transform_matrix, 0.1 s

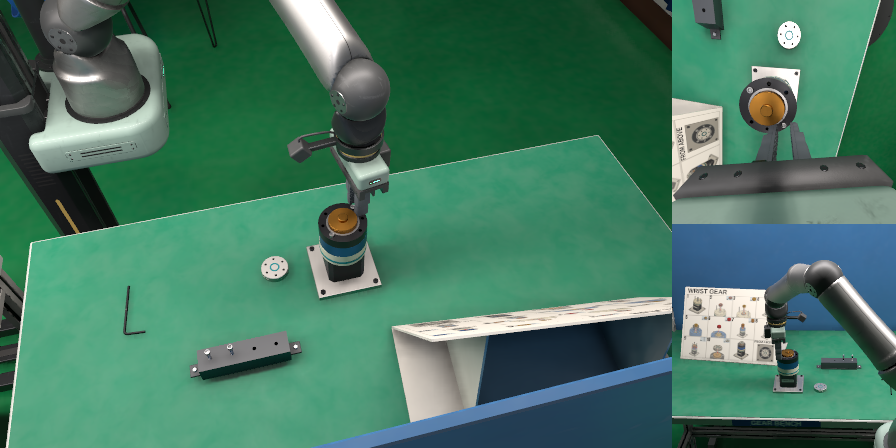R 444 -414 145, 0 0 -100, -16 99 0, 17. Camera 291 -962 827, 13 60 -79, 97 -23 -2
matrix: -0.987 -0.163 0.004 0.444 -0.163 0.987 0.000 -0.414 -0.003 -0.001 -1.000 0.145; gripper: 0.017

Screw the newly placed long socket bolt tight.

matrix: -0.849 -0.529 0.003 0.444 -0.529 0.849 0.001 -0.411 -0.003 -0.001 -1.000 0.145; gripper: 0.022
